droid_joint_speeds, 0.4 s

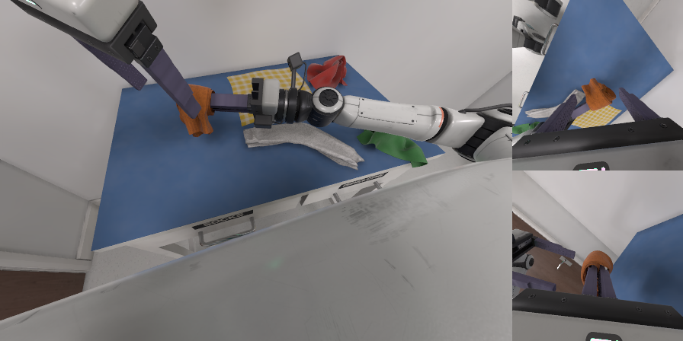R joints 54 58 -68 121 139 -7 167, 476 -9 901, 41 91 -2, 49 -24 -84, 4. L joints 123 30 -88 111 104 -83 35, 425 38 963, 34 -18 -92, 73 67 13, 102. Torso joints 183. Base. Head -19 58. Camera 135 -22 1138, 50 -17 -85, -32 -95 0

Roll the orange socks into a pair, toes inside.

[0.00, 0.00, 0.00, 0.00, 0.00, 0.00, 0.00, 0.96, -0.07, -0.14, 0.08, -0.45, 0.14, -0.25, -0.89, 0.13, 0.000, 0.000, 0.000, 0.000, 0.00, 0.00]
